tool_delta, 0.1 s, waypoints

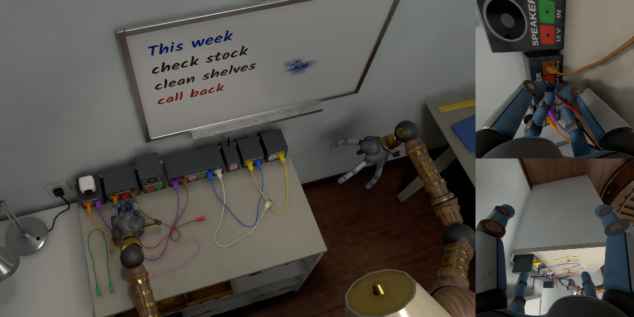R 532 1659 868, -50 86 -6, -52 -35 -78, 195, tips 0 -110 179, 109 0 179, 0 109 179, -109 0 179. L -370 1706 699, -26 44 86, 77 63 -10, 1, tips 0 10 180, 13 4 178, -1 -11 178, -9 0 180. Base. Camera 1755, 4 88 47, 100 -4 0

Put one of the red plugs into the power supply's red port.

R499500501501500501500t500500500m500500500r500500500 L501504516499499500499t500483490i478496487m501523486r526500482 B500500500
